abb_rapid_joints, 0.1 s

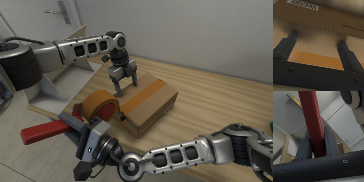R joints 41 13 -99 112 -65 -41 -141, 288 193 245, 47 86 17, 36 -36 86, 22. L joints 79 11 -94 54 99 -80 -93, 517 39 128, -17 -17 -97, 70 -71 0, 80. Torso joints 471. Base. Head 0 49. Camera 116 1 562, 66 0 -75, 0 -100 0
T_ROB_R: MoveAbsJ [40.6,13.3,-98.9,111.8,-65.4,-41.3,-141.3], vmax, fine, tool0;
T_ROB_R: g_MoveTo 21.9;
T_ROB_L: MoveAbsJ [78.9,10.8,-93.8,54.5,98.7,-79.6,-93.4], vmax, fine, tool0;
T_ROB_L: g_MoveTo 80.1;
Set_torso [471.1];
Set_base [0.0,0.0,0.0];
Set_head [0.0,48.6];

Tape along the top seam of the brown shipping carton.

T_ROB_R: MoveAbsJ [40.7,14.7,-98.6,110.8,-67.6,-40.0,-138.9], vmax, fine, tool0;
T_ROB_R: g_MoveTo 0.0;
T_ROB_L: MoveAbsJ [77.9,10.0,-94.2,53.0,98.3,-78.6,-94.4], vmax, fine, tool0;
